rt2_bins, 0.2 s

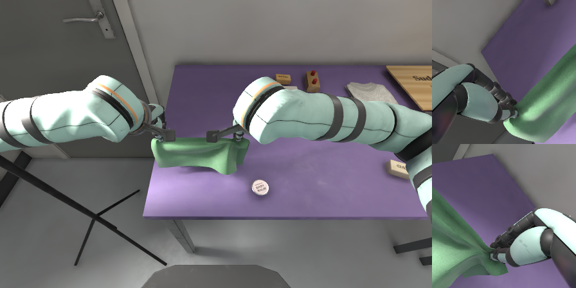R 448 -54 144, 0 0 -100, 100 4 0, 0, tips 14 33 105, 19 42 106, 7 42 106. L 449 131 145, 0 0 -100, -100 5 0, 0, tips 13 -32 106, 18 -42 105, 4 -40 106. Base. Head 0 45. Camera 152 1 515, 59 0 -81, 0 -100 0

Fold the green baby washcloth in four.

0 126 127 128 128 128 128 254 128 128 128 128 128 128 128 128 128 125 128 128 128 128 128 254 128 128 128 128 128 128 128 128 128 128 128 128 128 128
